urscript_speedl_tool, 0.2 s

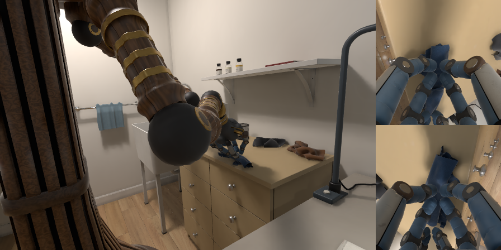R 199 289 814, 40 86 33, -90 31 31, 14, tips 0 -17 179, 17 0 179, 0 17 179, -17 0 179. L 150 289 945, 49 85 16, 23 -31 92, 14, tips 0 17 179, 17 0 179, 0 -16 179, -17 0 179. Base. Camera 494, -1 18 98, 100 7 0

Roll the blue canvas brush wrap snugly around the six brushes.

speedl(in_tool([0.022, 0.015, 0.044, 0.19, -0.28, -0.07]), a=5) # right
rq_move(237) # right
set_thumb([0.000, 0.000, 0.000]) # right
set_index([0.000, 0.000, 0.000]) # right
set_middle([0.000, 0.000, 0.000]) # right
set_ring([0.000, 0.000, 0.000]) # right
speedl(in_tool([0.025, -0.020, 0.043, -0.24, -0.24, -0.03]), a=5) # left
rq_move(237) # left
set_thumb([0.000, 0.000, 0.000]) # left
set_index([0.000, 0.000, 0.000]) # left
set_middle([0.000, 0.000, 0.000]) # left
set_ring([0.000, 0.000, 0.000]) # left
set_base([0.000, 0.000, 0.00])
